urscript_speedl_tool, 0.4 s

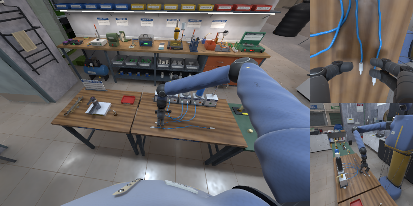R 49 816 521, 0 100 0, -6 0 -100, 40, tips 0 -32 158, 15 30 160, -15 31 160. Base. Camera 858, 0 74 68, 100 0 0

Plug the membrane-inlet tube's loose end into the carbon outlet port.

speedl(in_tool([-0.011, 0.001, 0.054, 0.00, 0.00, -0.02]), a=5)
rq_move(206)
set_thumb([0.000, 0.013, 0.000])
set_index([0.000, -0.013, 0.000])
set_middle([0.000, -0.017, -0.001])
set_base([0.000, 0.000, 0.000])
